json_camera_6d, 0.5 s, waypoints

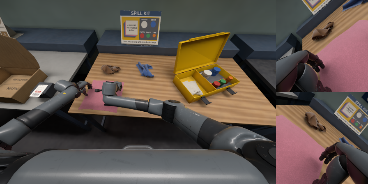R -166 -2 734, 1 55 83, 9 -83 55, 54, tips 17 11 124, 27 82 125, 6 82 125, -13 40 67. L -414 -8 766, 0 55 83, -9 83 -55, 53, tips 17 -12 124, 27 -82 125, 6 -82 124, -13 -41 66. Base. Head 0 55. Camera 660, 0 -57 -82
{"right": {"position": [-0.166, -0.002, 0.734], "rotation": [-0.996, -0.075, 0.058, 0.094, -0.830, 0.550], "gripper": 0.054, "thumb": [0.017, 0.011, 0.124], "index": [0.027, 0.082, 0.125], "middle": [0.006, 0.082, 0.125], "ring": [-0.013, 0.040, 0.067]}, "left": {"position": [-0.414, -0.008, 0.766], "rotation": [0.996, 0.073, -0.046, -0.086, 0.829, -0.553], "gripper": 0.053, "thumb": [0.017, -0.012, 0.124], "index": [0.027, -0.082, 0.125], "middle": [0.006, -0.082, 0.124], "ring": [-0.013, -0.041, 0.066]}, "base": [0.000, 0.000, 0.000], "head": [0.001, 0.961]}

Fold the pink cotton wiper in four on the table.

{"right": {"position": [-0.166, 0.022, 0.767], "rotation": [-0.995, -0.083, 0.061, 0.103, -0.829, 0.549], "gripper": 0.054, "thumb": [0.017, 0.011, 0.124], "index": [0.027, 0.082, 0.125], "middle": [0.006, 0.082, 0.125], "ring": [-0.013, 0.040, 0.066]}, "left": {"position": [-0.413, 0.004, 0.781], "rotation": [0.996, 0.074, -0.045, -0.087, 0.829, -0.552], "gripper": 0.054, "thumb": [0.017, -0.012, 0.124], "index": [0.027, -0.082, 0.125], "middle": [0.006, -0.082, 0.124], "ring": [-0.014, -0.041, 0.066]}, "base": [0.000, 0.000, 0.000], "head": [0.001, 0.961]}
